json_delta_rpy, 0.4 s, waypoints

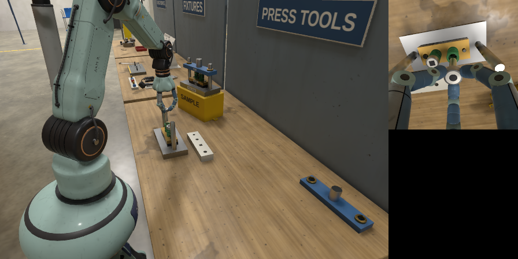R 303 335 172, 0 0 -100, 64 77 0, 21, tips 0 -19 146, 16 10 146, -15 9 146. Base. Camera 124 -617 608, 27 83 -50, 95 -32 -2

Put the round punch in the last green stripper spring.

{"arm": {"position": {"x": 1.5, "y": -1.6, "z": -13.9}, "rotation": {"roll": 0.6, "pitch": 0.5, "yaw": 0.0}, "grip": 0.04, "thumb": {"thumb_x": 0.0, "thumb_y": 25.1, "thumb_z": -14.8}, "index": {"index_x": -32.0, "index_y": -18.9, "index_z": -23.9}, "middle": {"middle_x": 31.6, "middle_y": -19.0, "middle_z": -24.8}}, "base": {"forward": -0.1, "left": 0.1, "turn_left": 0.0}}
